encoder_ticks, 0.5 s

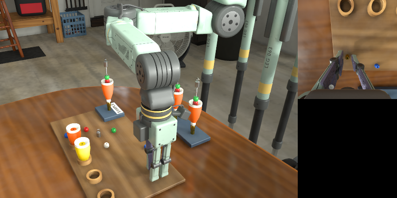R joints 21 92 -90 96 -88 90 -99, 700 245 798, 0 0 -100, -10 -99 0, 24. Torso joints 610. Base. Camera 1004 630 1258, -52 -70 -49, -80 59 1
2284,3100,1025,3144,1049,3069,925,24,610,0,0,2048

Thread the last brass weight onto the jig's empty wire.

2284,3094,1017,3143,1042,3062,926,9,610,0,0,2048
